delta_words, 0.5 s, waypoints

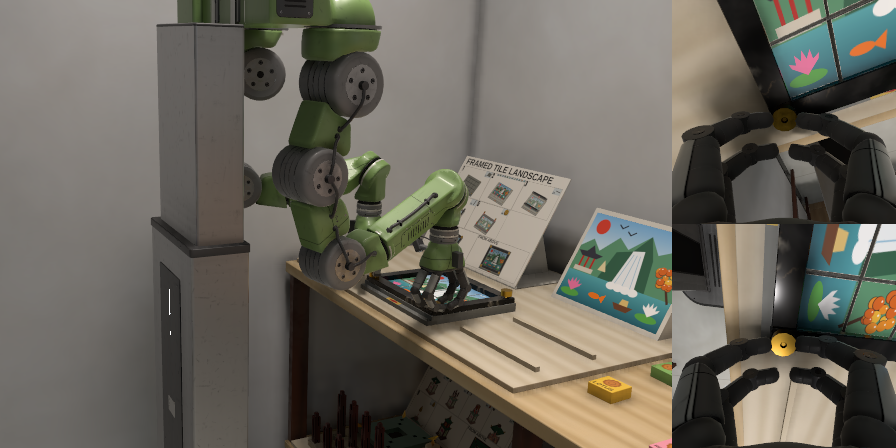R 234 536 1549, 1 100 -1, 81 0 58, 21, tips 18 -19 131, 18 19 131, -18 13 129, -18 -13 129. L 89 535 1786, 0 100 0, 8 0 -100, 21, tips 19 19 131, 18 -18 131, -18 -13 129, -18 13 129. Base. Camera 581, 1 22 97, 100 -3 0

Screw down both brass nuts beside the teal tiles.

R left 10 near 4 cw 33 close 16t500507497i500490496m500496497r500504498 L left 1 away 4 cw 12 close 15t500495498i501508496m500502499r500497499 B500500500
